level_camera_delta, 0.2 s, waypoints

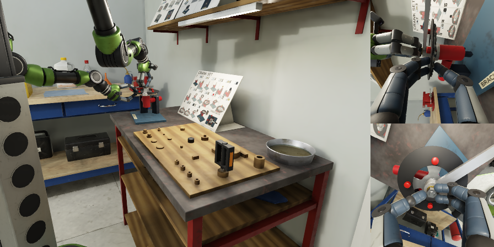R -225 193 1305, 1 100 2, -39 2 -92, 14, tips 0 -19 129, 12 12 131, -12 12 131. L -285 217 1275, 81 9 58, -7 100 -5, 4, tips 0 10 145, 12 -11 146, -12 -11 146. Base. Camera 1223, 0 30 95, 100 -1 0

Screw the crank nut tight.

R501501501501496500497t500499500i500498499m500495500 L500500500500500500496t500490496i500509496m500509496 B500500500
